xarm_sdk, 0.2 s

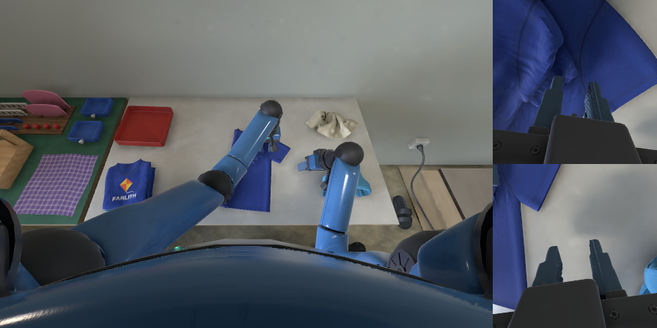R 455 -230 78, 28 28 -92, 12 -96 -26, 35. L 564 -79 46, 0 0 -100, 0 -100 0, 29. Base. Camera 95 -1 784, 47 0 -88, 1 -100 0
right.set_servo_cartesian([454.6, -230.0, 78.1, -164.3, -17.9, 2.2])
right.set_gripper_position(313)
left.set_servo_cartesian([564.0, -79.5, 46.2, -179.9, 0.0, 0.0])
left.set_gripper_position(258)
base.move(0.0, 0.0, 0.0)

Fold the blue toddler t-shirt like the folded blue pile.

right.set_servo_cartesian([454.4, -229.4, 78.4, -164.3, -17.8, 2.2])
left.set_servo_cartesian([564.6, -80.2, 39.6, -180.3, -0.2, -0.1])
base.move(0.0, -0.1, 0.0)
